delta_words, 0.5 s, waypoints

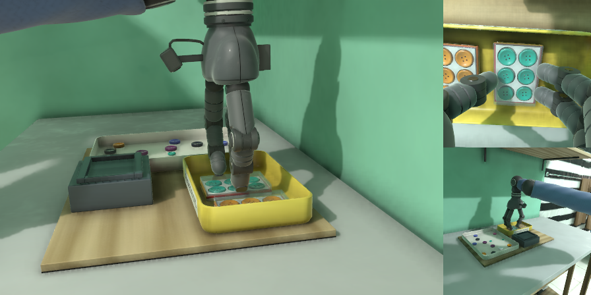R 10 172 566, 1 100 0, -18 0 98, 43, tips 0 -34 176, 15 32 178, -15 32 178. Base. Camera 219, -1 25 97, 100 4 0

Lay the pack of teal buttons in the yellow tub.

R left 10 up 12 near 2 tipaway 0 open 5t500494500i500507500m500507500
